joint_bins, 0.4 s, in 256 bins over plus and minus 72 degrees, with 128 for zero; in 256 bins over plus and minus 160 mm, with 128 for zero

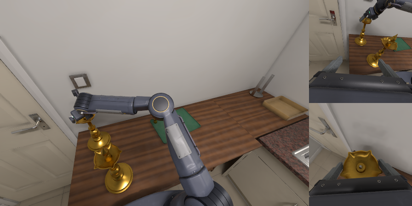R joints -17 67 50 61 97 -57 42, 615 197 1101, 55 33 -77, 51 -86 0, 110. L joints 84 -40 -16 137 40 89 63, 185 314 1167, 78 -21 -59, -18 -98 11, 110. Torso joints 577. Base. Head -19 41. Camera 52 -26 1598, 71 -24 -66, -32 -95 0

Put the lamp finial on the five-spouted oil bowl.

127 127 129 125 130 125 125 255 128 128 128 128 128 128 128 255 128 128 128 128 128 128
